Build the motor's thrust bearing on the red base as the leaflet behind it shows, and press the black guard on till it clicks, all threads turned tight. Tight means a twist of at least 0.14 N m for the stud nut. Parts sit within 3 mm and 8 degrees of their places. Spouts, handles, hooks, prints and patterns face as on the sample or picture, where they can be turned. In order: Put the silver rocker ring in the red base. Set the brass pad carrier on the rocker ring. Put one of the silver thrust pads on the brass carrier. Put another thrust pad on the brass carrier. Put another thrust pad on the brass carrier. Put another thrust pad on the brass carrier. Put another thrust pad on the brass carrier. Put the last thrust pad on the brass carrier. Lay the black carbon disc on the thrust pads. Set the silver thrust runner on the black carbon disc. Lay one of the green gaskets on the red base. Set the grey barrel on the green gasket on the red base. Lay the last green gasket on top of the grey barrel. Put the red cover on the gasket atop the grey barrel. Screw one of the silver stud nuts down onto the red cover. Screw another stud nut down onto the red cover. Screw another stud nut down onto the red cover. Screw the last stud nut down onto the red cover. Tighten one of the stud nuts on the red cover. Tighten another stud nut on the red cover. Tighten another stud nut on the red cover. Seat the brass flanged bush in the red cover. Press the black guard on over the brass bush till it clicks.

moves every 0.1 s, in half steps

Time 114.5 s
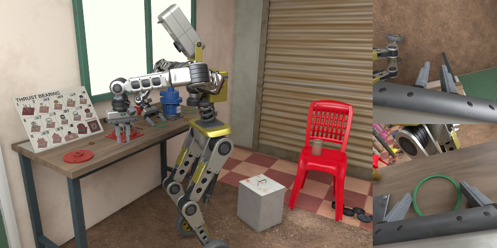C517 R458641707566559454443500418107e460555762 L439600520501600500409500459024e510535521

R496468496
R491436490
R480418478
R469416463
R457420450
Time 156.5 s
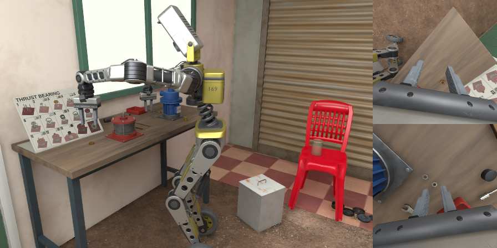C517 R434633756500600500408500460026e501560776 L387601577500600500401500512051e450535542

R503536500500494500500
R503542500
R501536501501498501500
R500526500
R500518500
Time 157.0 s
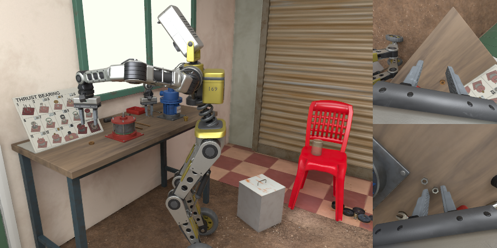C517 R434642756500600500410500457026e499562775 L387601578500600500401500512051e450535542

hold
R500502500
R500500500
hold
R500500500500500500474
hold
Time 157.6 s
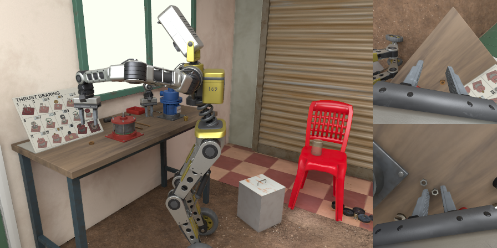C517 R434643756499600500410500457014e499562775 L387601578500600500401500512051e449535542

hold
hold
R499500501
hold
hold
hold
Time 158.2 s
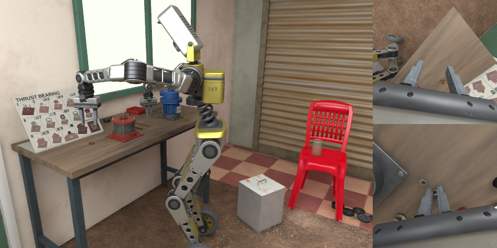C517 R434643756499600500410500457012e499562775 L387601578500600500401500512051e449535542

R495472483500496500500
R489446461500492500500
R481436434500488500500
R476442414499484499500e455492489
R472446404499482499500
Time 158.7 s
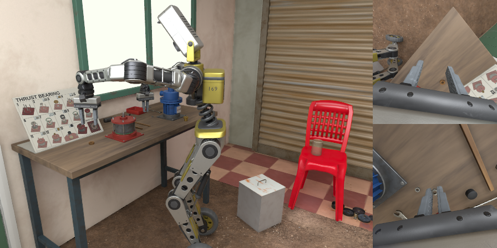C517 R429629741500600500415500448012e494561774 L387600578500600500401500512051e450535542

R471450402499482499500
R470454401500482500500
R471454399500480500500
R471456399500480500500
R471458399500482500500e423488454
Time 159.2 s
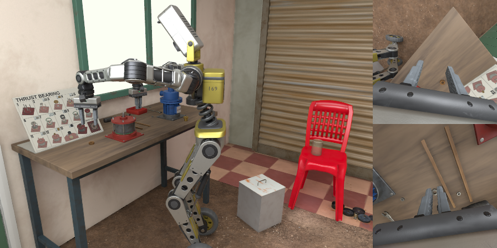C517 R422617715500600500425500434012e475560766 L387601578500600500401500512051e449535542

R470462398500482500500e422484446
R471468397499480499500
R470474395499480499500
R469478394499480501500
R470490392499480501500
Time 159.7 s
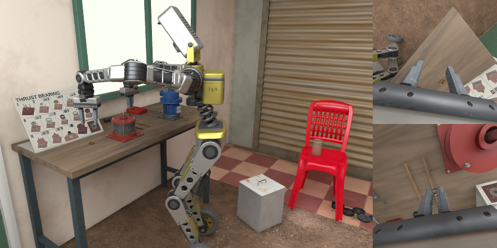C517 R414610687500600500438500421012e455558749 L387600578500600500401500512051e450535542

R469500394499480501500 L500502500
R472508409500482500500
R481512431500486500500
R489510461
R495504488499498501500
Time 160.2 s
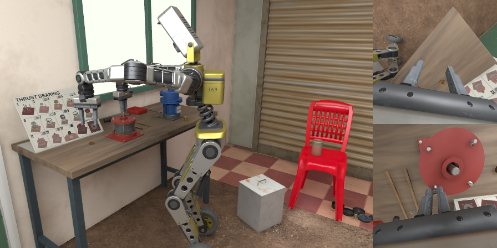C517 R408611668500600500448500415012e445558731 L387601578500600500401500512051e450535542

hold
hold
R500508500
R501514501
R501516501
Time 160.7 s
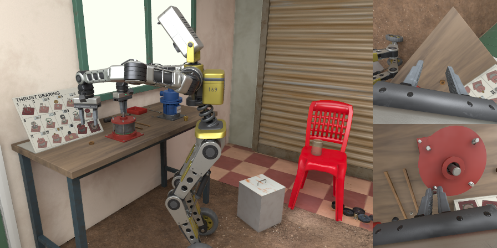C517 R408613669500600500448500415012e445559731 L387601578500600500401500512051e450536542

R500512500
R500512500
R500512500
R500508500
hold
hold
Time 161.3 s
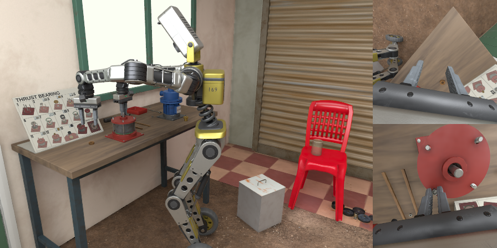C517 R408615669500600500448500415012e445560731 L387601578500600500401500512051e450535542

R500504500500546500506
R500504500500592500500
R500504500500612500500
R500504500500612500500
R500504500500612500500
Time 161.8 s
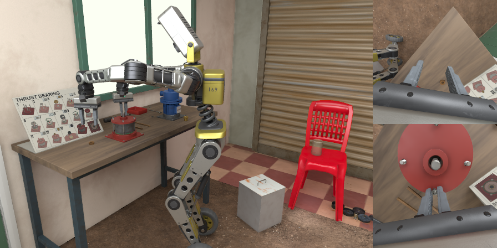C517 R408615669500600500404500470012e445561731 L387601578500600500401500512051e450536542

R500504500500614500500
R500504500500614500500
R500504500500614500500
R500504500500614500500
R500504500500614500500
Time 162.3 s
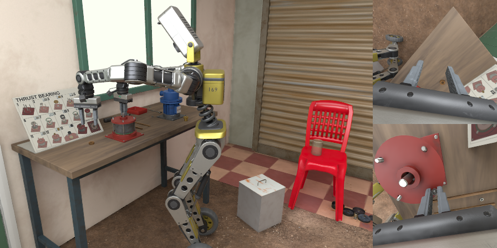C517 R408616669500600500425500567012e445563731 L387601578500600500401500512051e450536542

R500504500500612500500
R500504500500612500500
R500504500500614500500
R500504500500614500500
R500504500500614500500
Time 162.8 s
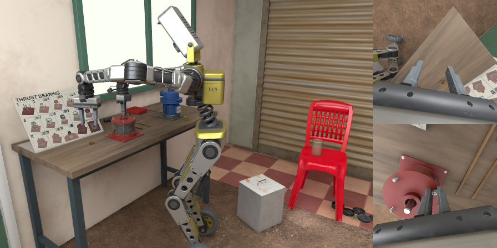C517 R408616669500600500518500598012e445565730 L387601578500600500401500512051e450536542

R499504501500614500500
R499504501500614500500
R499504501500614500500
R499504501500614500500
R500504503500606500500
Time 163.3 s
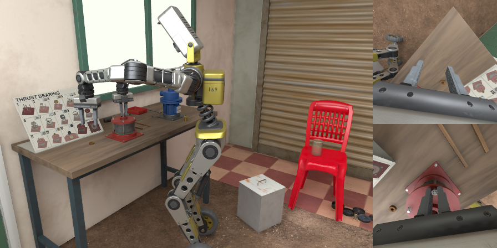C517 R408616669500600500593500536012e445567730 L387601578500600500401500512051e450536542

R501504501500568500500
R501504501500528500500
hold
hold
R500500500
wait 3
